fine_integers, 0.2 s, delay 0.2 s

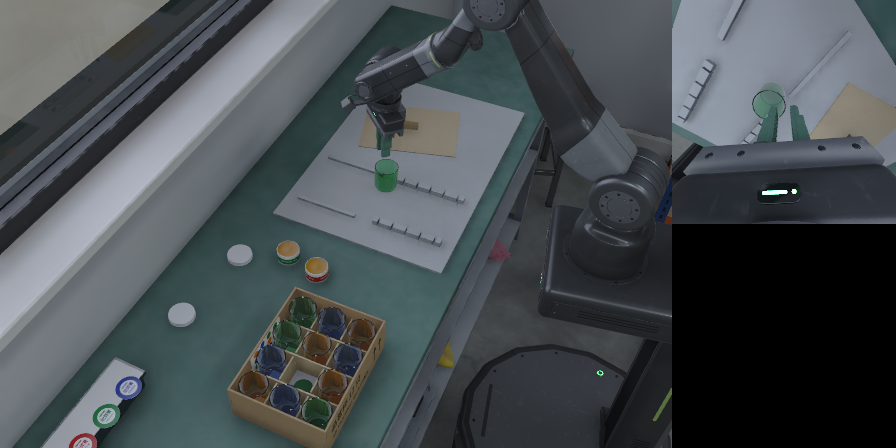R 569 -208 927, 0 0 -100, 58 -81 0, 18. Base. Camera 292 1100 2066, 20 -66 -72, -96 -28 -1
56927,-20795,92695,29902,9567,42,1754,0,0,0

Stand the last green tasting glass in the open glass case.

56942,-20733,91370,29900,9564,37,1754,-1,-16,1
